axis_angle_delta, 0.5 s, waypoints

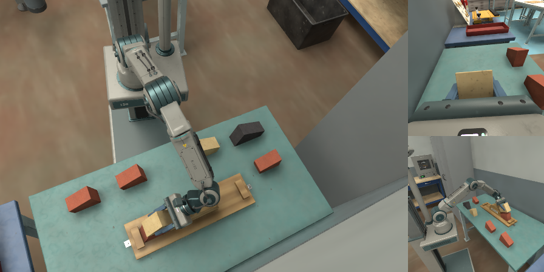R 712 -3 154, 21 -84 -50, -97 -24 0, 55. Base. Camera 895 12 1234, -40 18 -90, 20 97 11

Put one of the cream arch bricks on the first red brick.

position: -0.3 0.5 -0.8; rotation: -0.65 0.32 0.69 1.0; gripper: 4.3
base: 0.0 0.0 0.0
